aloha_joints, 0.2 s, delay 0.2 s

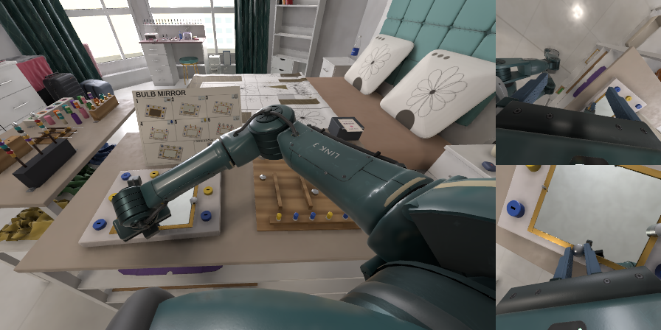R joints 85 1 -109 88 -122 64 85, 476 89 853, 42 13 -90, 25 -97 -2, 22. L joints 135 80 -112 129 110 -103 144, 309 321 1087, 1 0 -100, 100 7 1, 110. Torso joints 400. Base. Head -26 42. Camera 102 -37 1335, 67 -33 -67, -44 -90 0
[2.351, 1.397, -1.947, 2.245, 1.918, -1.789, 2.505, 1.00, 1.483, 0.026, -1.910, 1.529, -2.129, 1.116, 1.478, 0.20, 0.400, 0.000, 0.000, 0.000, -0.456, 0.733]

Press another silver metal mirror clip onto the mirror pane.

[2.349, 1.392, -1.948, 2.237, 1.919, -1.789, 2.501, 1.00, 1.457, 0.022, -1.926, 1.505, -2.131, 1.099, 1.468, 0.09, 0.399, 0.000, 0.000, 0.000, -0.455, 0.733]
